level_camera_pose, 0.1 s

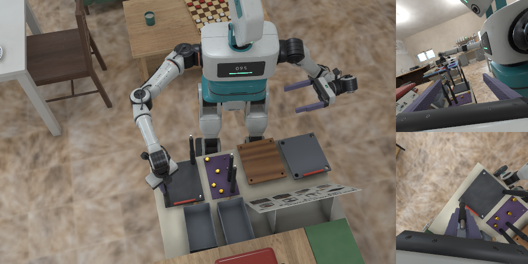R -186 1630 714, 0 100 0, 75 0 67, 17. L 364 1486 1059, -97 7 -23, -22 19 96, 128. Base. Camera 1819, -3 85 52, 100 3 0
R454908428500600500575500567017 L591871515403507477478519596128 B500500500

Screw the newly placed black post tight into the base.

R454908428500600500575500567038 L591871515403507476478519596128
